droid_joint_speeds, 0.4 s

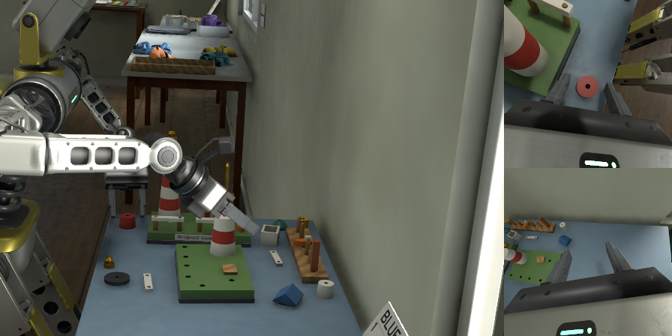R joints 52 97 -54 120 -93 36 7, 462 -366 252, 72 26 -64, 34 -94 0, 64. L joints 80 100 -128 131 -78 32 -75, 215 253 38, 10 -61 -79, -99 -16 0, 64. Torso joints 392. Base. Camera 347 -1670 728, 9 96 -28, 100 -8 6

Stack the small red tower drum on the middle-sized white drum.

[0.00, 0.00, 0.00, 0.00, 0.00, 0.00, 0.00, 0.42, -0.06, -0.14, -0.10, -0.11, 0.06, -0.18, -0.10, 0.42, 0.000, 0.000, 0.000, 0.000]
